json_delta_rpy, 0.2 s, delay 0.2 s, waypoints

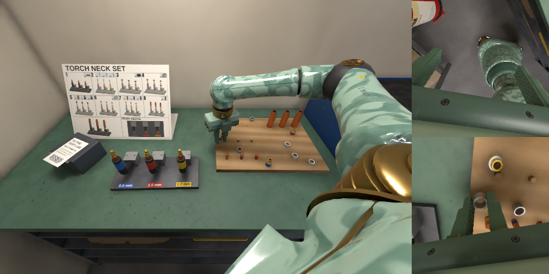R 469 -390 62, -1 -1 -100, -34 -94 1, 20. L 383 290 299, 0 0 -100, 0 -100 0, 110. Base. Head -40 44. Camera 154 -53 515, 55 -46 -69, -64 -77 0

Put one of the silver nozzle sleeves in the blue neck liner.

{"right": {"position": {"x": 22.0, "y": 72.9, "z": 50.0}, "rotation": {"roll": 0.0, "pitch": -0.2, "yaw": 8.7}, "grip": 0.00}, "left": {"position": {"x": 0.2, "y": 0.9, "z": 0.5}}, "base": {"forward": 0.0, "left": 0.3, "turn_left": 0.0}, "head": {"pan": 0.2, "tilt": 0.1}}
